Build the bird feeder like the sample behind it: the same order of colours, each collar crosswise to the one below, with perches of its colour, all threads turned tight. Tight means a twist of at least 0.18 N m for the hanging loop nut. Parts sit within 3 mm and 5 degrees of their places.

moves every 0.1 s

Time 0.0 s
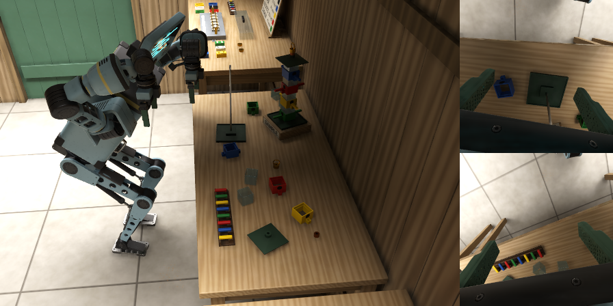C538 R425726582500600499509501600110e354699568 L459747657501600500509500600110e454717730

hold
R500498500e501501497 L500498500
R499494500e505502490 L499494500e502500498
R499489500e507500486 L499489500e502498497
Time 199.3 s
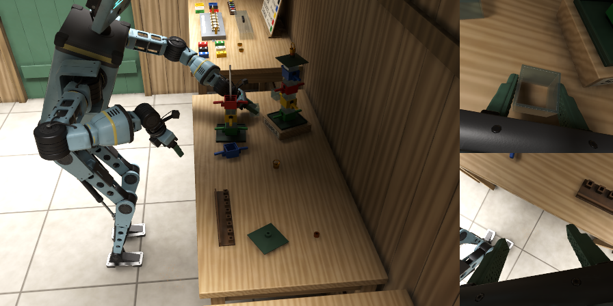C538 R443758575531590531571500430081e360704519 L529803715576564506507501400048e429735751

hold
hold
L500498500500500500491
L500489500
L499478500
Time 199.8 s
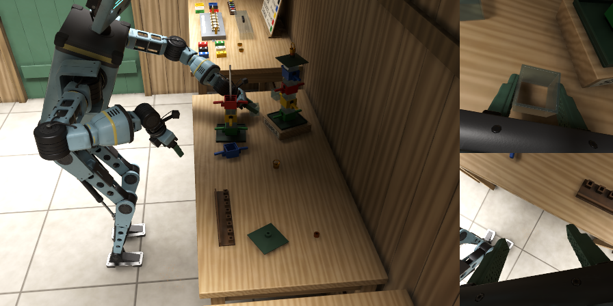C538 R443758575531590531571500430081e360704519 L529801715576564506507501400047e429734752

L496466500
L491457500e500472522
L482454501
L473456501500501500500
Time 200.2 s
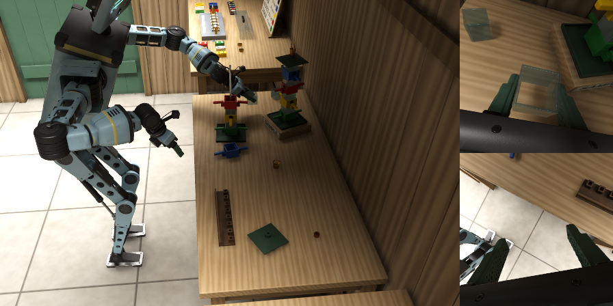C538 R443758575531590531571500430081e360704519 L525783716577564506508501400047e429724762

L468458501
L468457500500501501500
L471456497500501501500
L475455494500501500500
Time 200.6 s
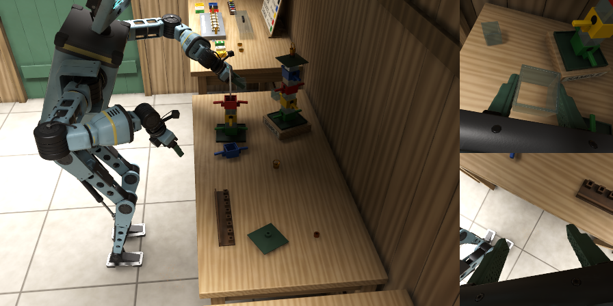C538 R443758575531590531571500430081e360704519 L511764716577564505506501400047e424714774

R500500500 L479453491500502500500
L483451487e498472504
L489452483e503472495
L495452479500501500500e506474489
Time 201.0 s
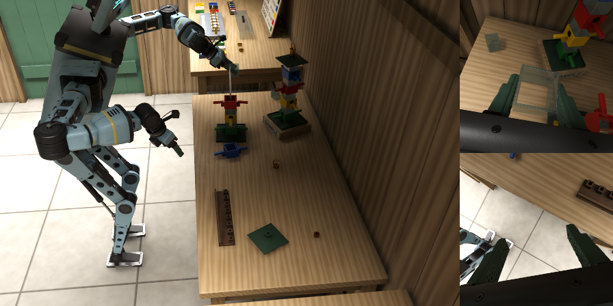C538 R443758575531590531571500430081e360704519 L504743710577564504504500400047e423703775

L501453475
L505455473500501501500
L508457471500501500500
L510459469500502500500
